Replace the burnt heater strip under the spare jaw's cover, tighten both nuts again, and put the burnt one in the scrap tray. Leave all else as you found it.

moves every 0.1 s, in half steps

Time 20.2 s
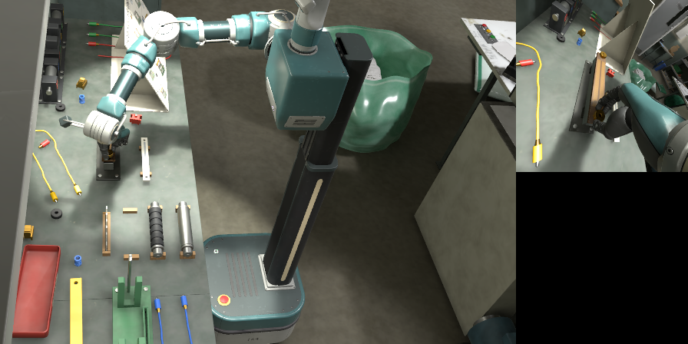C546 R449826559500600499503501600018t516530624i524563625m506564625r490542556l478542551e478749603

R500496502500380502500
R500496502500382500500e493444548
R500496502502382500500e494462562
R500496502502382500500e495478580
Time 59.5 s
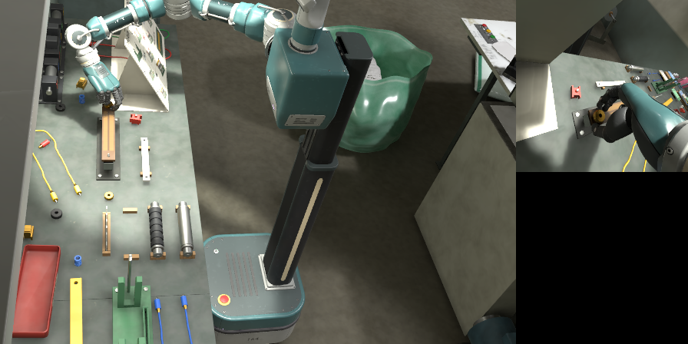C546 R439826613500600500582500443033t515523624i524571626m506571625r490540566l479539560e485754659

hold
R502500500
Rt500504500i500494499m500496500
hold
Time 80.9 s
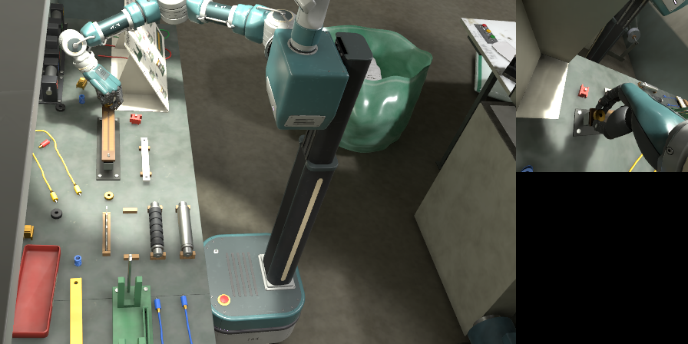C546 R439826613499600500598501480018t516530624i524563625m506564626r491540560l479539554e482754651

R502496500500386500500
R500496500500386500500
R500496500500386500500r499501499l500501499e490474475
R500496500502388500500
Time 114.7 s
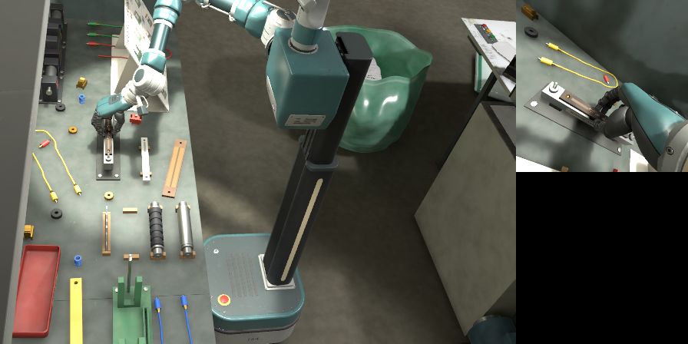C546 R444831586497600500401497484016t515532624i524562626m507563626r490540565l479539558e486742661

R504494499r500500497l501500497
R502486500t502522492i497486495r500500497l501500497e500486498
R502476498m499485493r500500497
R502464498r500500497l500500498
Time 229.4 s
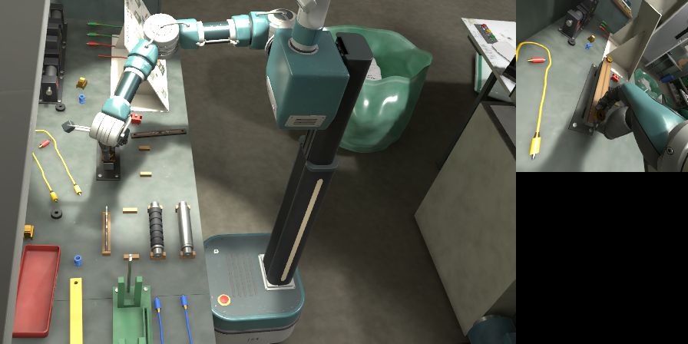C546 R449826559500600500501500600018t514531624i524563626m506564625r490542556l478542551e478753605

R500496500500618502500
R500496500500620500500
R500498500500620500500
R502498500498618502500
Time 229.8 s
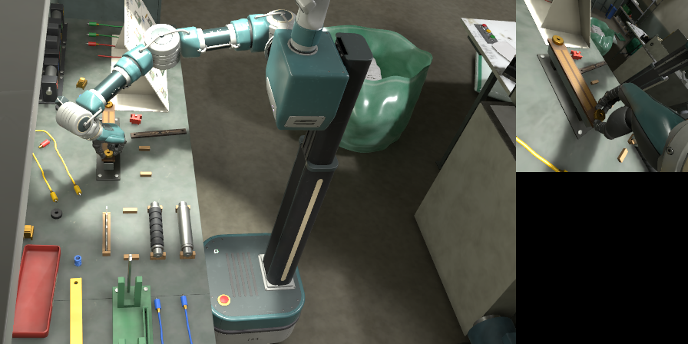C546 R448826559501600501581499558018t515531624i524563626m506564625r490542556l478542551e480757600

R502498502500618502500
R502500502500618502500
R504500501500620502500e489506599
R504500501500620502500
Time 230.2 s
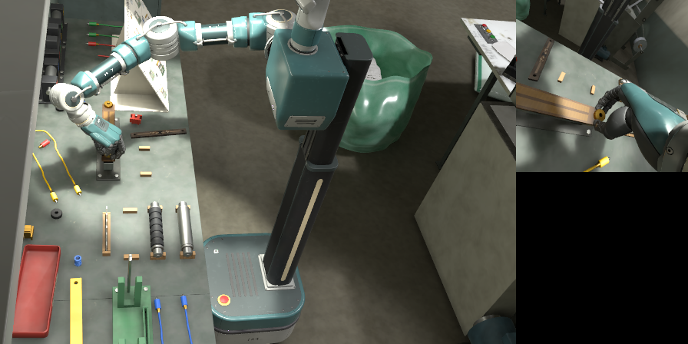C546 R448826560500600501598500479018t515531624i524563626m506564625r490542556l478542551e478760614

R504500501500620502500
R506500499500618502500
R506500499499620504500
R506500499499616504500
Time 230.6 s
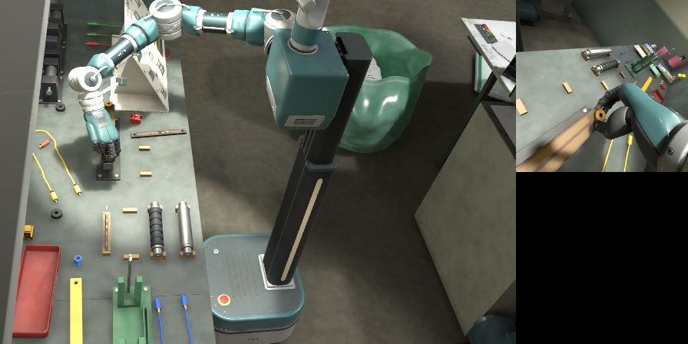C546 R448826560500600501550500414018t515531624i524563626m506564625r490542556l478542551e479760639

R506500497498610502500e520462590
R506500497500594502500e508438551
R506500497500556502500t504516495r500501499
hold
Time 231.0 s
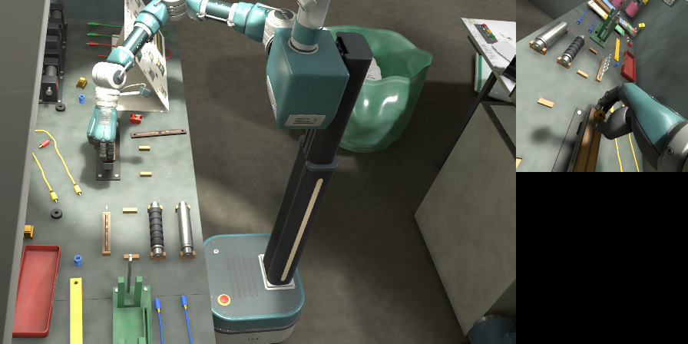C546 R449826560500600500499500400018t515530624i524563626m506563625r490542556l478542551e482751652

Rt504517494i498489496m500492496
hold
R506500499500500500500t502516495i498491497m500493497
Rt501508498i499496499m500497499
R506496499t501500500i500501500m500500501
Rt501499500i500501500m500501500
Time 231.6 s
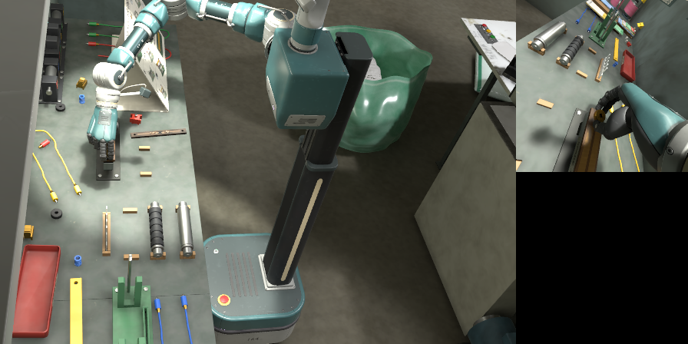C546 R449826560500600500499500400019t515529624i524563626m506564625r490543556l478542551e482751652

R504498499500498500500t501499500i500502500m500502500
R502498500500480500500t500498500i500502500m500502500
R502496500500452500500t500497500i500504500m500504500
R500498498500422500500t500495500i500506500m500506500r500499504l500499504
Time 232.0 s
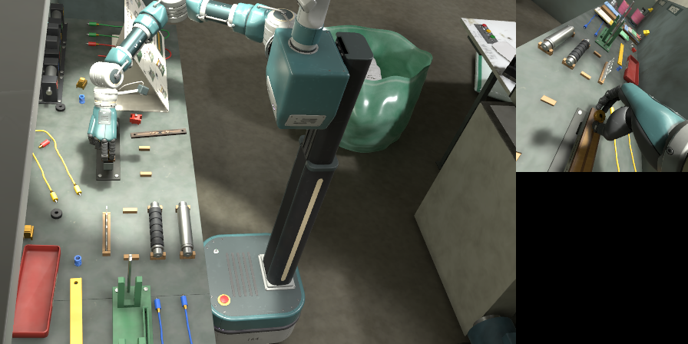C546 R449826560500600500514500401025t516527624i524566626m506567625r490543556l478542551e482753651

R500498498500398500500t500496500r500499503l500499503
R500498498500384498500m500502500r500498506l501498505
R501498496500380498500l500500503
R501498496500380500500m500499500l500500503
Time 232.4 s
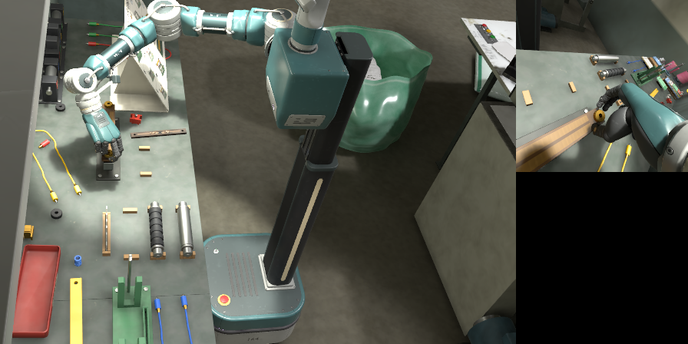C546 R448826560500600500578500438033t516523624i524571626m506571625r490541562l478540556e478759632

R502498498500380500500t499500500r500500502l500500503
R500496500500380500500r500500502l500500502
R500496498502380500500r500500502
R500496498502380502500r500500502l501500501
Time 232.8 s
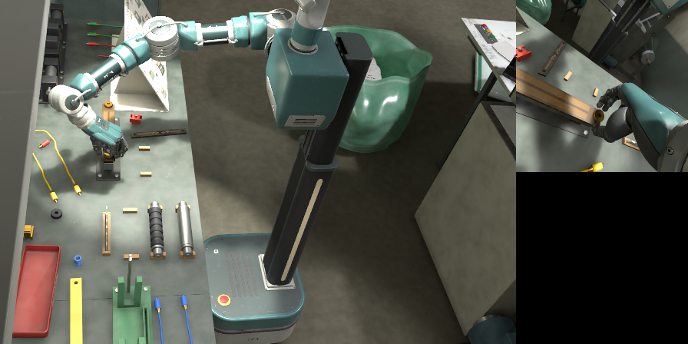C546 R448826559501600499599499516033t515523624i524571626m506571625r490540564l478540558e478758608

R502498498502380502500r500500502
R502498500502380502500
R500498500502380502500l500499501
R500498500500382502500
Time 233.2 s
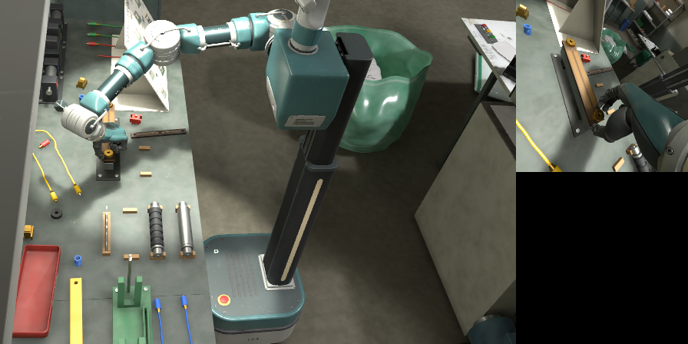C546 R448826559500600500554500584033t515523624i524571626m506571625r490540566l479540559e479753600

R502500500500382500500
R504500499500382500500
R504500499500382500500
R504498499500382500500e490466552
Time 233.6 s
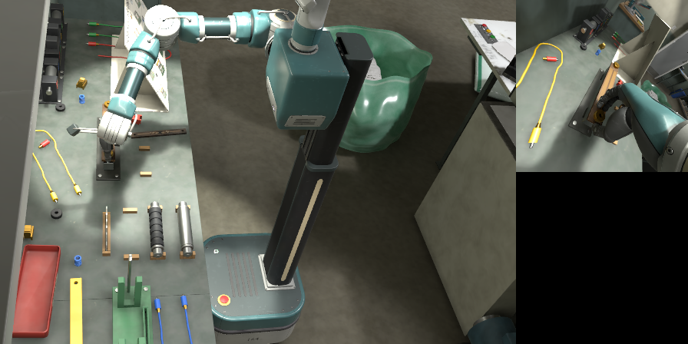C546 R449826559500600500484500599033t515523624i524571626m506571625r490540566l479539560e477745606

R504498499502382498500
R506500499500382498500e494482578
R504500499500382500500e496486590
R504500501500382500500
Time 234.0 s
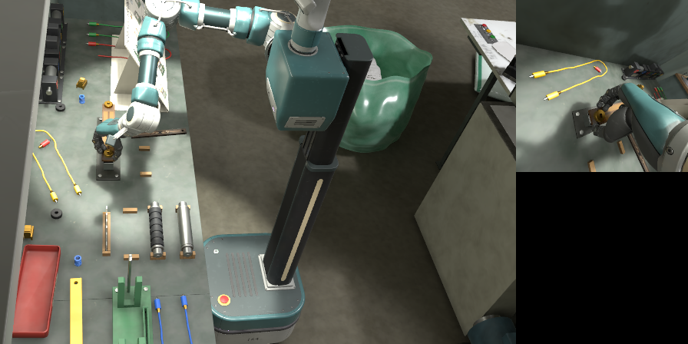C546 R449826559500600500411500546033t515523624i524571626m506571625r490540566l479539560e476740621

R502498500500382500500
R504504499500382498500
R504502499498382498500
R502500502498386498500
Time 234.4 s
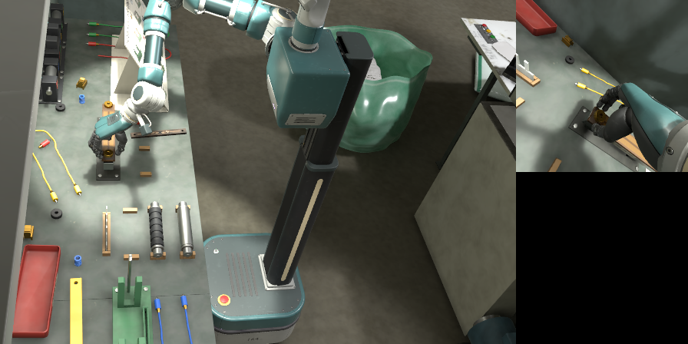C546 R449826559500600501406501465033t515523624i524571626m506571625r490540566l479539560e478734639

R502502502500390498500e514452526
R498500500498414498500
R495498497498454500500
hold
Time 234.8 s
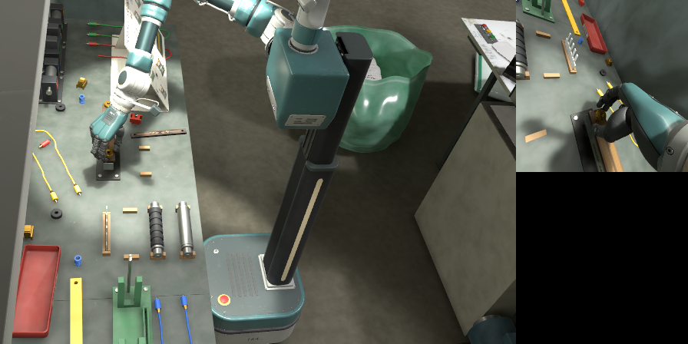C546 R450826560500600500441500419033t515523624i524571626m506570625r490540566l479539560e480725641

hold
hold
Rt500502500i500497500m500498500
R502498500t500505500i500494500m500495500
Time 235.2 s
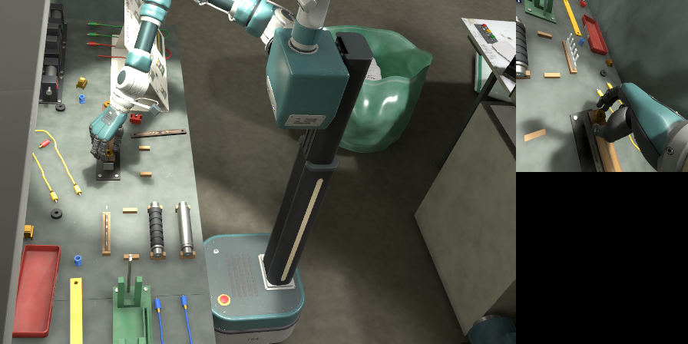C546 R449826560500600500442500418032t515523624i524570626m506570625r490540566l479539560e480725641

hold
R502498500t500504500i500494500m500495500
Rt500504500i500494500m500495500
Rt500504500i500499500m500499500
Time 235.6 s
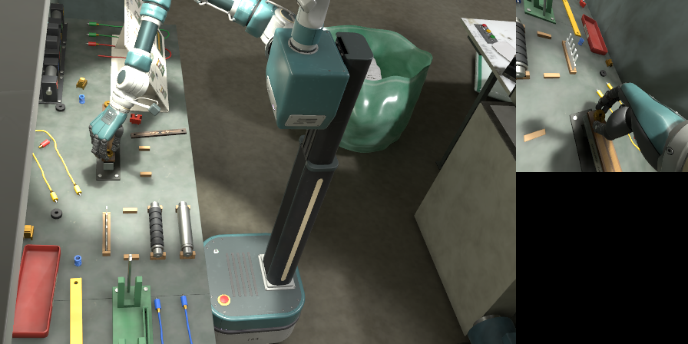C546 R449826560500600500442500418021t515528624i524564626m506565626r490540566l479539560e480725641

Rt501500500i500497499m500499499
Rt501506498i499495498m500496498r500500499l500500499
Rt501513496i499491497m500492497r500500497l501500497
Rt501518494i498489496m499490496
R504498499500502500500i498489497r500500497l501501497e501508508
R504500497500524500500r500500497l501500497e499550533
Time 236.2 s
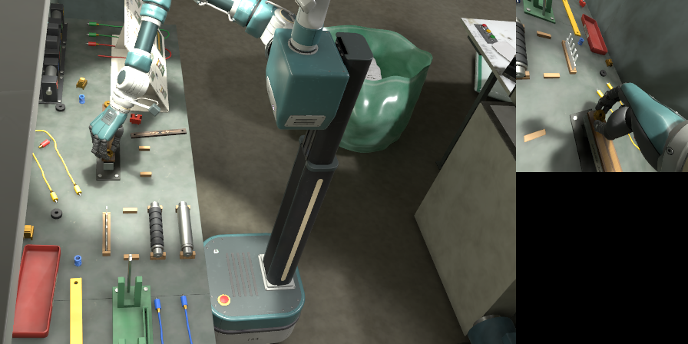C546 R449826560500600500441500419018t514530624i524563625m506564625r490540562l479540556e480726641

R504498497500554500500t502516495r500500497l500500498e499578543
R502498498500586500500t503517495r500500497l500500498
R502498498500606502500
R501498496500618502500r500501497l500501498
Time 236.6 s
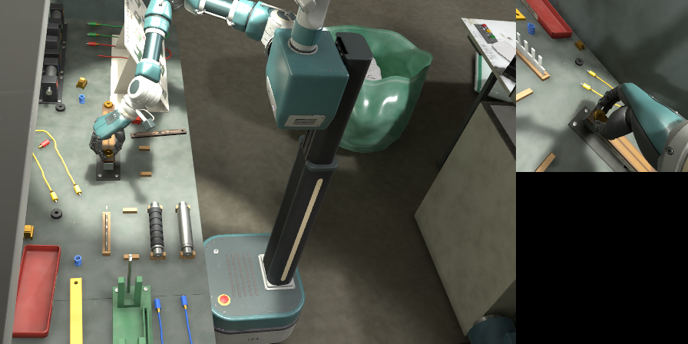C546 R449826560501600500405501468018t515530624i524563626m505563625r491540559l479540554e479740644

R501498496500620502500e480532414
R502496498502620502500
R500496498502620502500m500492497r499501499l500501498e490520398
R500498498502620500500
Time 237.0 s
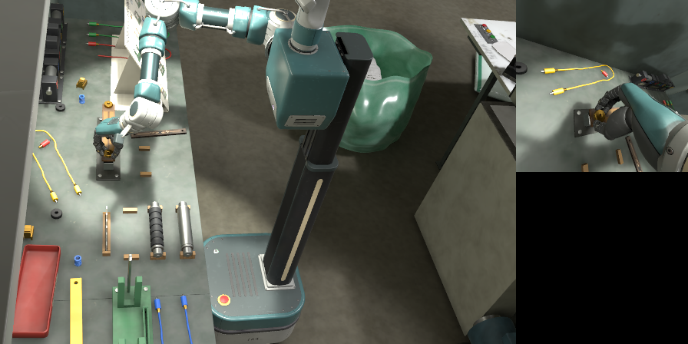C546 R449826559500600499413501549018t515530624i524562626m505563625r490541557l478541552e476746626

R500496498502620500500
R500496498502618500500r500501499
R500498498502618502500e510530425
R500498500502618502500e511512429
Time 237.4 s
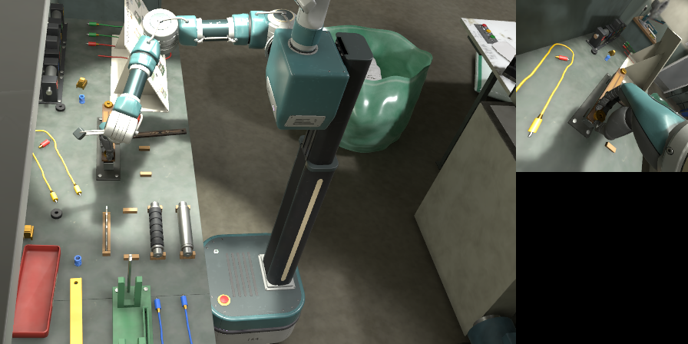C546 R449827559501600499468501595018t514530624i524562626m505563625r490542556l478541551e477753611

R502498500500620500500e510498436
R500496500500620500500
R500496500500618502500
R500498500500618502500
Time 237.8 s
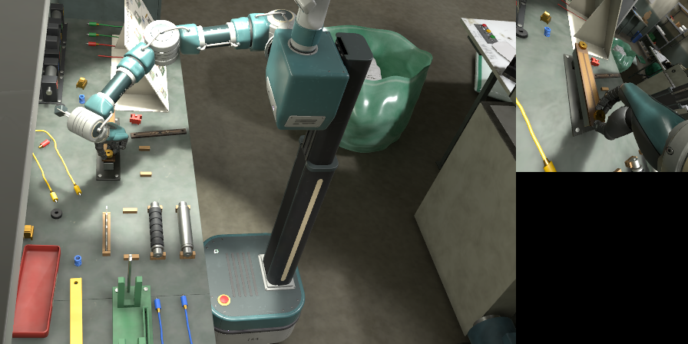C546 R448826560500600499558500582018t514530624i524562626m506564625r490542556l478541551e479755601

R502498500500618502500
R502498500500618500500
R502498502500618500500
R502500502500620502500
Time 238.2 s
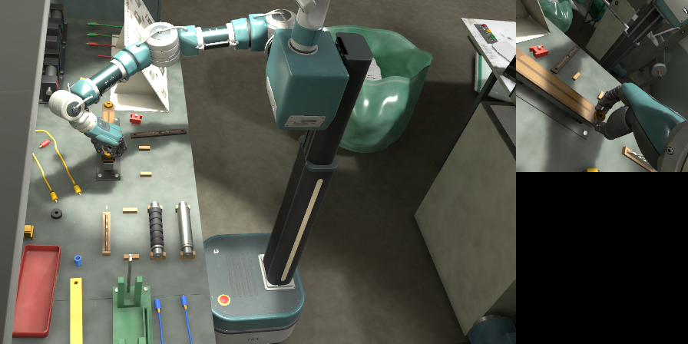C546 R448826560500600500599500513018t515531624i524563626m506564625r490542556l478541551e479760607

R502500502500620502500e493512606
R502500502500620502500
R504500501498620502500
R504500501498620502500
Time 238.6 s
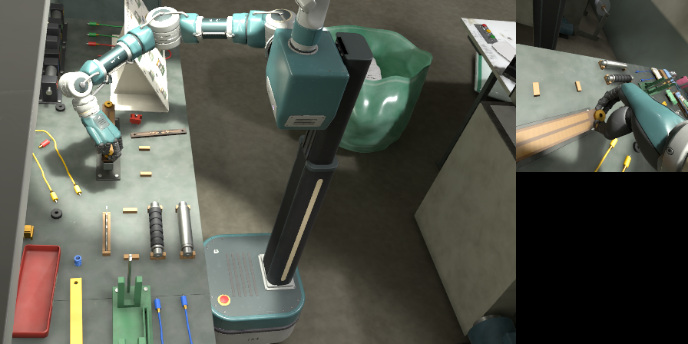C546 R449826560500600500576500435018t514531624i524563626m506564625r490542556l478541551e478763630

R504500499498618502500
R504500499500614502500e522482600
R504500499500608502500e514444577
R504500499498580502500e505434546
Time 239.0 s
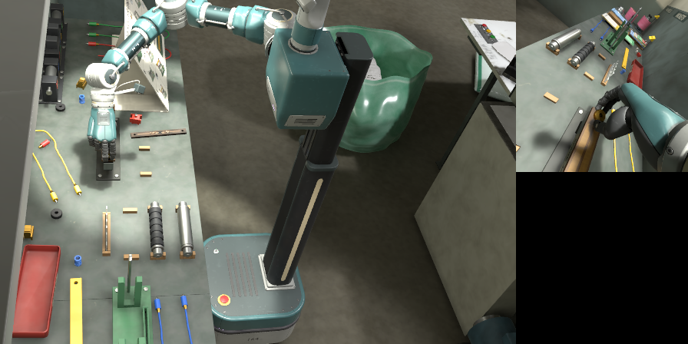C546 R449826560501600500508500400018t515531624i524563626m506564625r490542556l478541551e482758650

R504500499498540502500
hold
hold
hold
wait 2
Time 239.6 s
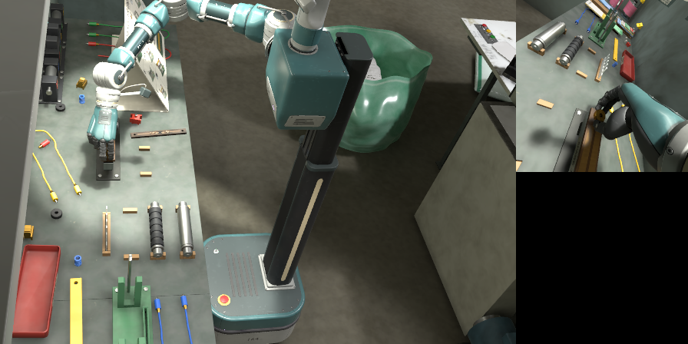C546 R449826560500600499499499400018t515530624i524563626m506564625r490542556l478541551e482752653

R504500501
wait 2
Rt502512497i499492498m500494498
R504498501t500503499i500498499m500498499
Rt500499500i500501500m500501500
R504498499500496500500t500499500i500501500m500501500
R504498499500476500500t500498500i499501500m500501500
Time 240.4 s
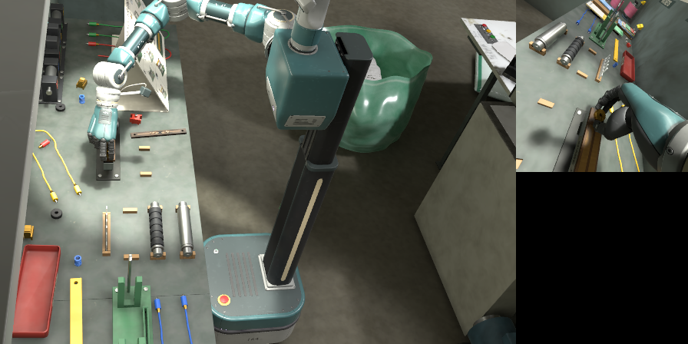C546 R449826560500600499501499400021t514529624i524565626m505566626r490542556l478541551e483752653

R502498500500452500500t500497500i499502500m500502500
R502498498500422500500t500494500i499507499m500505499r500499502l500499501
R502498498500400500500i500507499m501505499r500500504l500499503
R501496496500386500500t501497500i500505499m501504499r500499503l501498506
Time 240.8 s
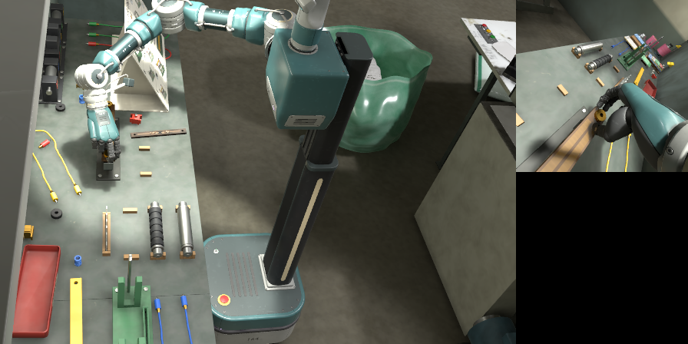C546 R449826561500600499555499416033t514524624i524572625m506572625r490542559l478540553e480758645

R499496496500382500500i500501500m501500500r500499506
R501498496500382500500i500499500l500500503
R502498498500384500500i500498500r500499505l500500503
R502496498502384500500r500500502l500500502
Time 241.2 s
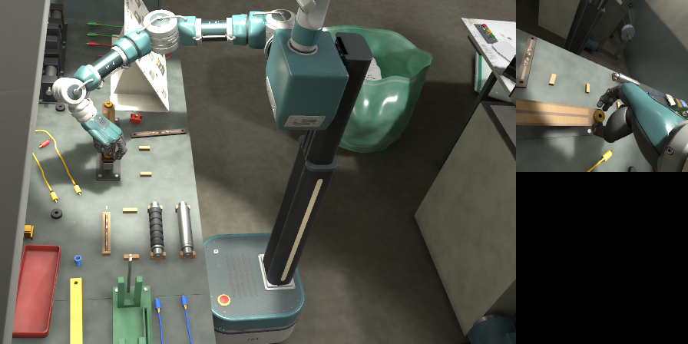C546 R449826560501600498598499483033t515523624i524571625m507571625r490540565l478539558e477760621

R500496498502384502500r500500502
R500496498502384502500t500499500l500500501
R500498500502384502500
R502498500502382502500
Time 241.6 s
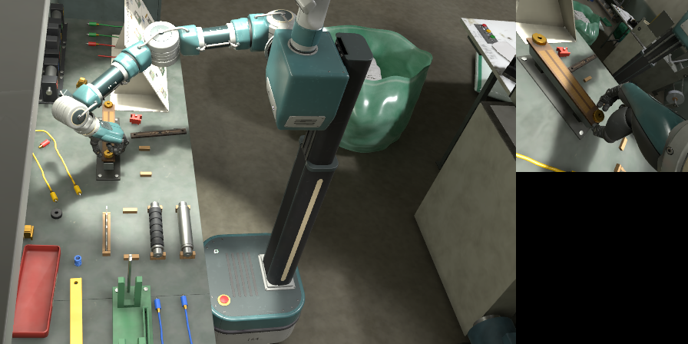C546 R449826560501600499581500559033t515523624i524571625m507571625r490540566l478539559e479757603

R502498500500382502500
R502498498500384502500
R502498498500386502500
R502500498500384500500
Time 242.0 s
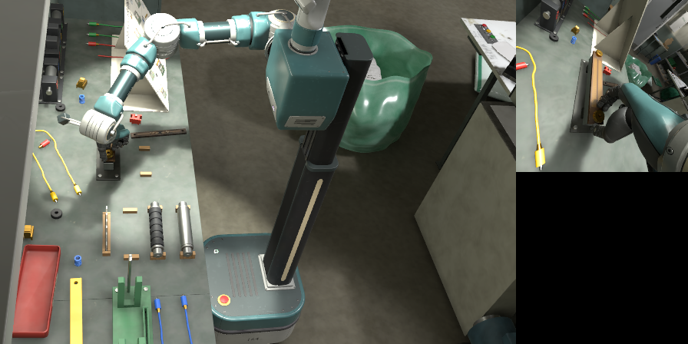C546 R449826559500600499512501599033t515522624i524571625m507571625r490540566l478539559e478750602

R504500499500384500500e491450532
R504500499500386500500
R504498499500386500500
R504500499500386500500e493478572
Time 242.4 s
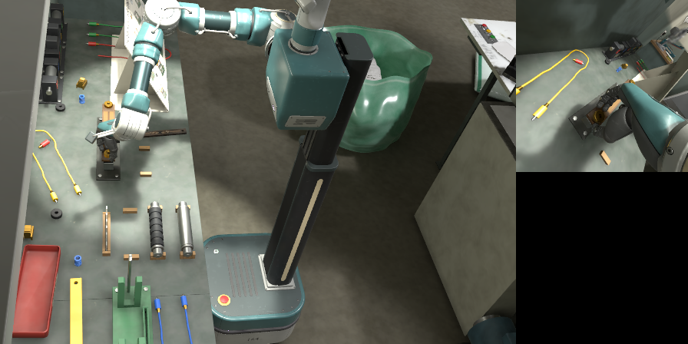C546 R449826559500600500436500577033t515522624i524571625m507571625r490540566l478539559e477740611

R504498499500386500500
R504500501500386500500
R504498499500384500500
R504502499500384500500
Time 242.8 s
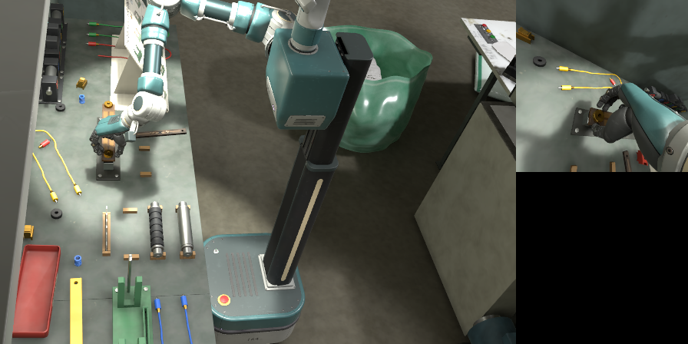C546 R449826560500600500400500506033t515522624i524571625m507571625r490540566l478539559e477735627

R504502499500392500500
R502500502498430500500
R502498500498472500500
hold
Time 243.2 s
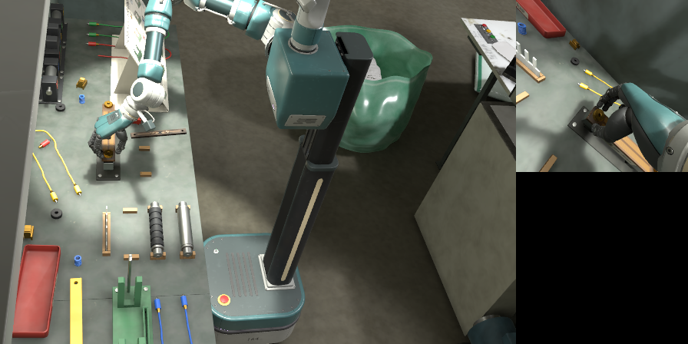C546 R449826560500600499406499465033t515522624i524571625m507571625r490540566l478539559e478732638

hold
hold
hold
R500500500
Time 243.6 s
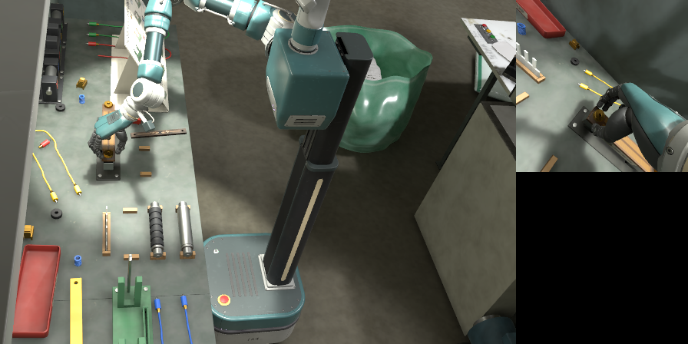C546 R449826560500600499406500465033t515522624i524571625m507571625r490540566l478539559e478732638

hold
R500500498
hold
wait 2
Rt500504500i500496500m500496500
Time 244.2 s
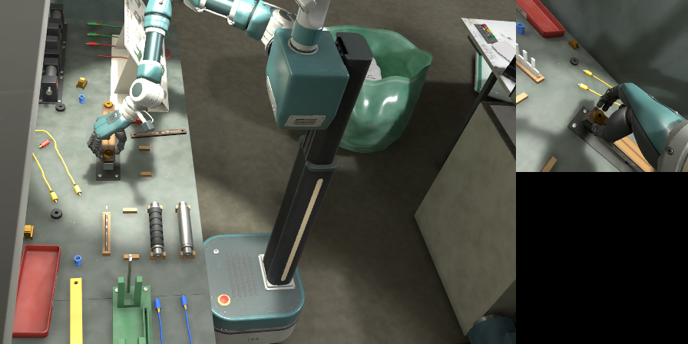C546 R449826560500600499406500466033t515522624i524571625m507571625r490540566l478539559e478732638

R504498497
Ri500496500m500496500
Rt500503500i500496500m500496500
Rt500503500i500496500m500496500
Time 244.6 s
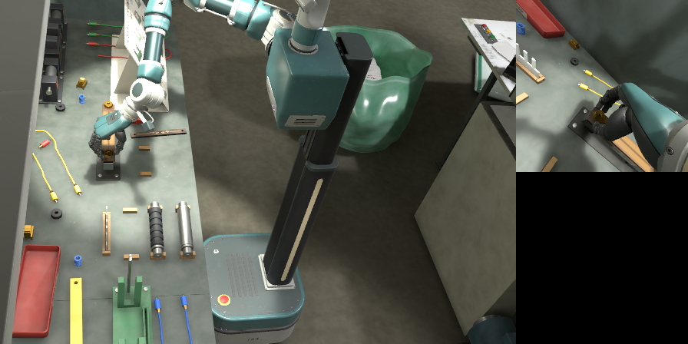C546 R449826560500600499406500466025t515526624i524566625m507567625r490540566l478539559e478732638

Rt500503500i500496500m500496500
Rt500503500i500501500m500501500
Rt500505499i500498499m500498499r500500499
Rt501512497i499494498m499494498r500500497l501500497
Rt502517495i499491498m499490497
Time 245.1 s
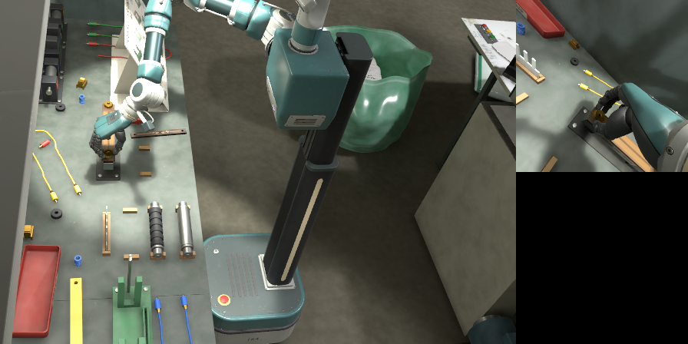C546 R449826560500600499406500466020t515530624i524564625m506564625r490540564l479539558e478732638

R502500500500522500500r500500497
R502498498500562500500t501514496m500492497r500500497l501501498
R502498498502596500500t500511497i499494498m500494498r500500497l501501498
R501500496502614500500r500500497l500501498e488530413
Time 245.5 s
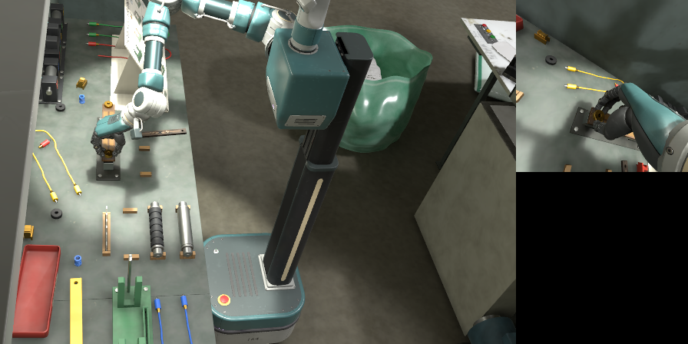C546 R449826560500600499400500502018t515530624i524563625m506563625r490540561l479540555e477736631

R501498496502618502500t502513496i498493498r500500497l500500498
R502498498502620502500t503516495i498493498m500493497l500500498
R502498498502620502500t504517495i498492498m500492497r500501497l500501498
R500498498500620502500l500501498
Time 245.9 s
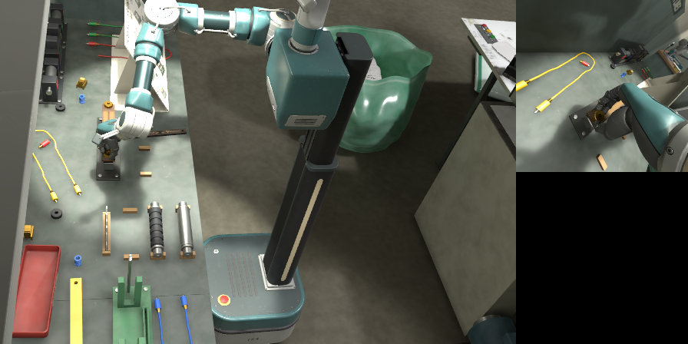C546 R449826559500600500443500582018t514530624i524563625m506563625r490541557l479541552e476743614

R500498498500618502500
R500498498500618500500m500491496r499501499l500501499
R500500500500618500500e512534451
R500500500500618500500e511526454
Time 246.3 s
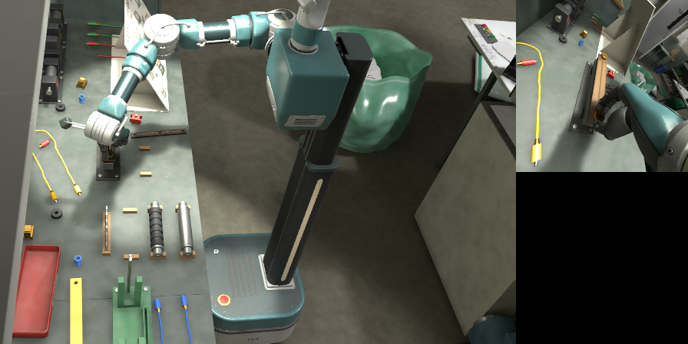C546 R449826560500600500522500598018t514530624i524563625m506563625r490542556l478542551e478752604

R500498500500618502500r500502499
R500498500500618502500
R500500500500618502500
R502500502500620502500
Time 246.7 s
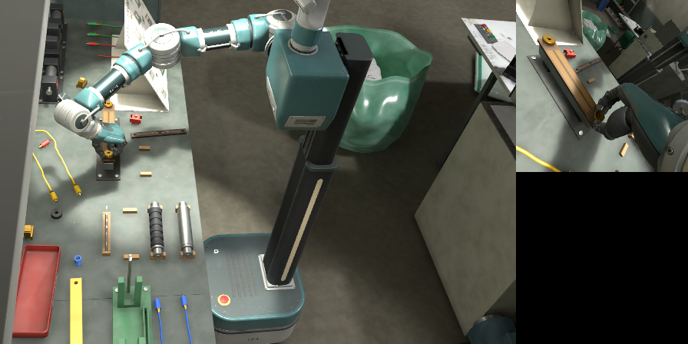C546 R449826560501600501581499559018t514530624i524563625m506563625r490543556l478542551e480757601

R502500502500620502500
R502500502500618502500
R502500502500618502500
R504502501501620504500
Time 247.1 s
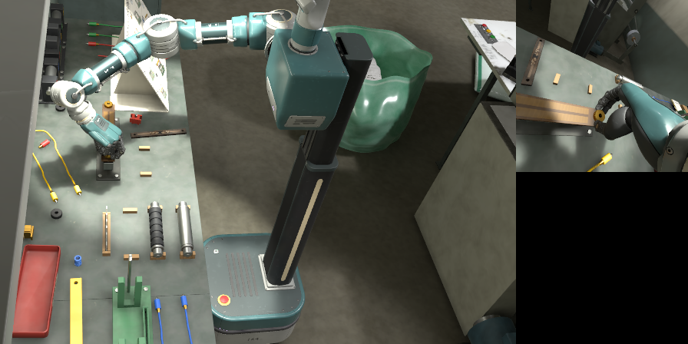C546 R448826560501600501595499470018t513531624i524562625m507564625r490543556l478542551e478761617

R504502501499620504500
R504500499499620504500t507516495
R504500497498596502500
R504500497498552500500t510516495m499489495
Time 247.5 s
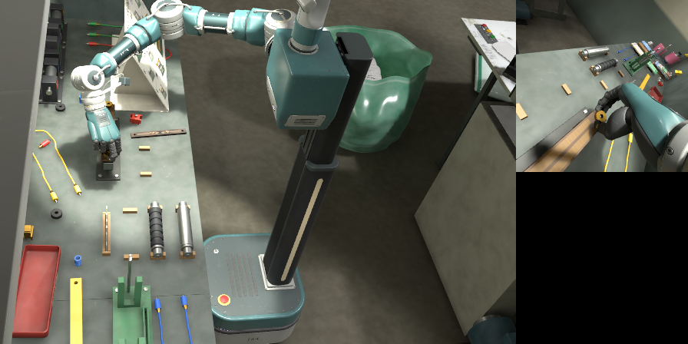C546 R449826561501600500551500414017t514531624i523560625m507565625r490543556l478542551e480762641

hold
hold
Rt502516495m499487495
hold
Rt498515496m499487496
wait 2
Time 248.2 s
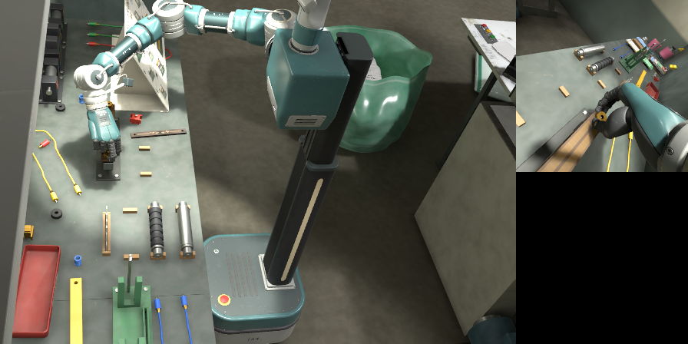C546 R450826560502600500549499413015t519532624i523558624m506564626r490543556l478542551e481762644

hold
Rt498511496i500497499m499490496
Rt499504499i500499500m500497499
R495498497501500504500t500499500i500501500m500501500
Rt500499500i499502500m500501500
Rt500498500i499502500m500501500
Rt499498500i499501500m500502500
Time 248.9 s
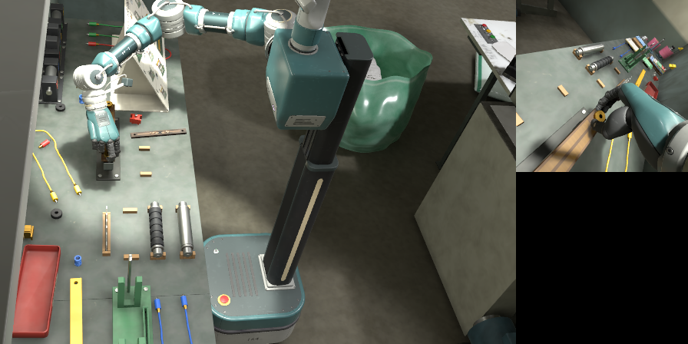C546 R449826560501600500549499413020t520529624i523563625m507566626r490543556l478542551e481762644

Rt498495500i500505500m500505500r500499501l500499501
Rt496493500i500508500r500499502l500500503
Ri501509500r500498506l500499504
Rt497497500i501504500r500499504l501497504
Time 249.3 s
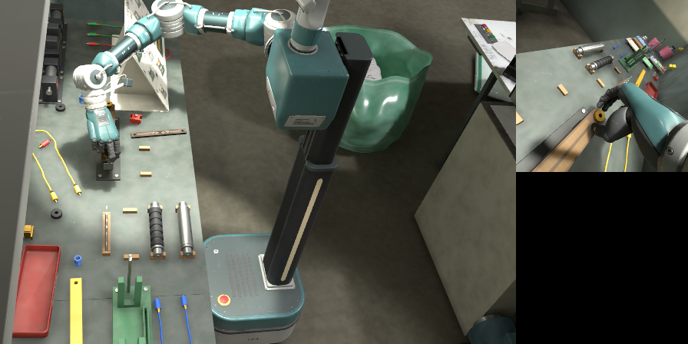C546 R449826560500600500549500413034t516523624i524571625m507571626r490541560l478541554e481761644

R504498499r500498506l501498505
R504486499t499500500i500499500r500499505
R502476498
R502470498r500500502l500500502
